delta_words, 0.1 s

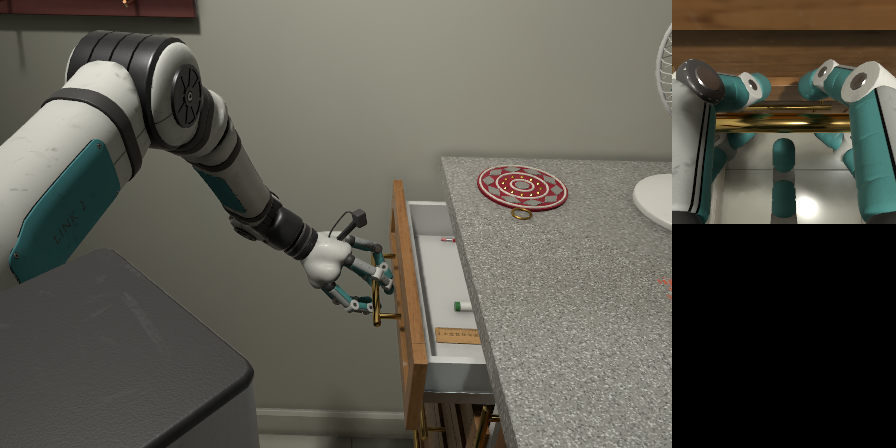R 80 656 765, 80 60 -2, -50 65 -57, 44, tips 0 -28 147, 28 -9 147, 18 25 146, -18 25 146, -28 -9 147. Camera 679, 1 56 83, 100 -1 0

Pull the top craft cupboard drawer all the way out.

R right 0 close 9t500505500i495501500m497496500r503496500l505501500
